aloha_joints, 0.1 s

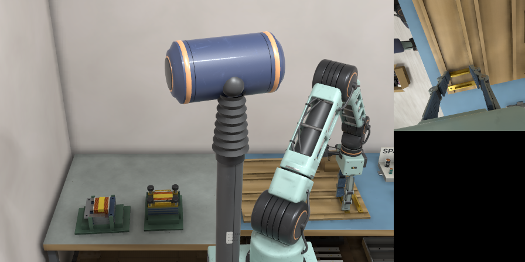R joints 37 41 0 99 0 40 -126, 439 -304 42, 0 0 -100, 100 -1 0, 59. Torso joints 347. Base. Camera -963 244 1170, 85 -4 -52, -6 -100 -1
[0.645, 0.717, 0.007, 1.734, -0.006, 0.697, -2.192, 0.43, 0.347, 0.000, 0.000, 0.000]

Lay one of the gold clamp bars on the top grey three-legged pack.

[0.645, 0.717, 0.007, 1.733, -0.006, 0.698, -2.192, 0.31, 0.347, 0.000, 0.000, 0.000]
